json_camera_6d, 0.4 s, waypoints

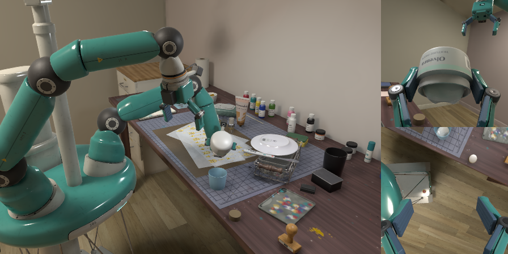R -18 -9 833, 15 80 58, 82 23 -52, 95. L 108 60 1054, -5 -10 -99, -99 -15 6, 74. Camera 1443, -1 -91 -41
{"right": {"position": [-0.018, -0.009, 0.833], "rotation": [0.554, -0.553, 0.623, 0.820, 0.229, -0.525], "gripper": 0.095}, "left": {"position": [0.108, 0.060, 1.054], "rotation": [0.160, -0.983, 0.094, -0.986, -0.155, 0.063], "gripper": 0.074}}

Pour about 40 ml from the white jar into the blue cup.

{"right": {"position": [-0.018, -0.009, 0.833], "rotation": [0.554, -0.553, 0.623, 0.820, 0.229, -0.525], "gripper": 0.095}, "left": {"position": [0.099, 0.059, 1.055], "rotation": [0.000, -0.994, 0.113, -0.990, 0.016, 0.138], "gripper": 0.065}}
